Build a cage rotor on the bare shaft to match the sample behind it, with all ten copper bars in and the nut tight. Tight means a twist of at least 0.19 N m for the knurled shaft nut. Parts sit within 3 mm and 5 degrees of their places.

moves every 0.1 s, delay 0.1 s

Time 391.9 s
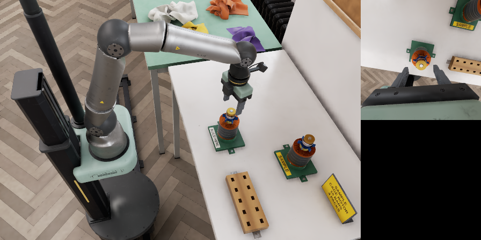C552 R543693419500600500547500412065e454618412

R500470500
R500477499500500500508
R500488499
R500496500
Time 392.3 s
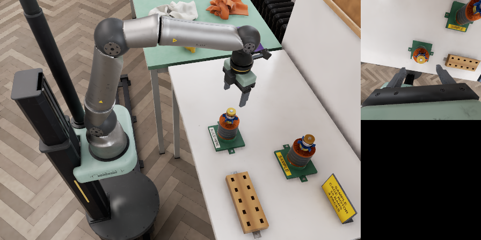C552 R543683419500600500547500412080e452618413

hold
hold
hold
hold
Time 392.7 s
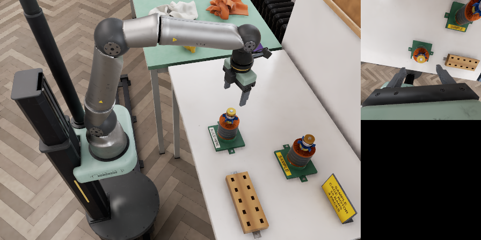C552 R543682419500600500547500412080e452618413

hold
hold
hold
hold
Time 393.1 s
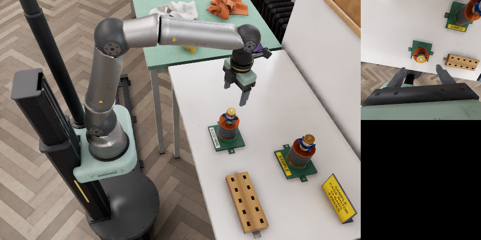C552 R543683419500600500547500412080e452618413

done
